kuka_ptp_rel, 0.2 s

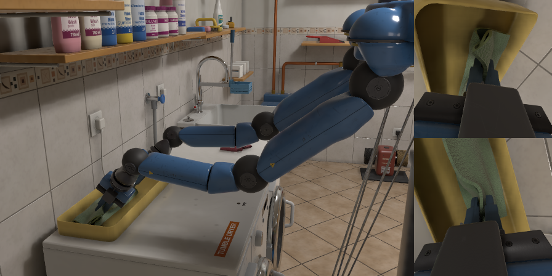R joints -10 49 41 27 -48 -91, 815 -5 911, 59 45 -67, 79 -15 59, 12. L joints 0 44 55 10 -60 88, 814 187 911, 62 -14 -77, 79 6 62, 7. Torso joints 650. Base. Camera 194 1209 1471, 26 -92 -29, -96 -27 -2

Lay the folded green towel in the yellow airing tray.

R: PTP_REL {A1 -0.23, A2 -3.39, A3 4.61, A4 -0.68, A5 -1.01, A6 1.01}
R: GRIP(6.7)
L: PTP_REL {A1 0.01, A2 -2.99, A3 3.67, A4 -0.04, A5 -0.68, A6 0.12}
L: GRIP(4.5)
